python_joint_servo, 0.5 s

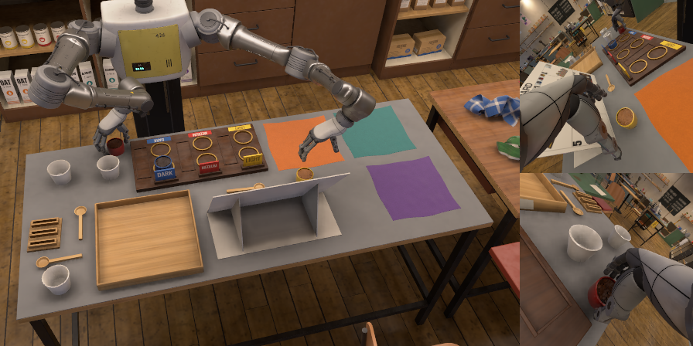R joints 99 39 -108 136 -100 95 5, 357 -188 852, 0 0 -100, 37 -93 0, 74, tips 11 6 134, 25 96 135, 6 97 135, -11 97 131. L joints 61 62 -27 57 105 -107 -78, 665 493 974, 0 0 -100, 1 100 0, 104, tips 9 10 133, 25 -112 135, 6 -113 135, -11 -113 131. Torso joints 645. Base. Camera 1811 -68 2231, -64 20 -74, 26 97 3
right.servo_j([1.721, 0.682, -1.887, 2.377, -1.747, 1.664, 0.085])
right.gripper.move(0.074)
right.move_thumb(0.011, 0.006, 0.134)
right.move_index(0.025, 0.096, 0.135)
right.move_middle(0.006, 0.097, 0.135)
right.move_ring(-0.011, 0.097, 0.131)
left.servo_j([1.066, 1.081, -0.466, 0.998, 1.835, -1.866, -1.357])
left.gripper.move(0.104)
left.move_thumb(0.009, 0.010, 0.133)
left.move_index(0.025, -0.112, 0.135)
left.move_middle(0.006, -0.113, 0.135)
left.move_ring(-0.011, -0.113, 0.131)
torso.move(0.645)
base.move(0.000, 0.000, 0.000)

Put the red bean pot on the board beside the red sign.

right.servo_j([1.713, 0.676, -1.891, 2.373, -1.756, 1.664, 0.090])
right.gripper.move(0.067)
right.move_thumb(0.012, 0.010, 0.134)
right.move_index(0.025, 0.092, 0.135)
right.move_middle(0.006, 0.093, 0.135)
right.move_ring(-0.011, 0.093, 0.131)
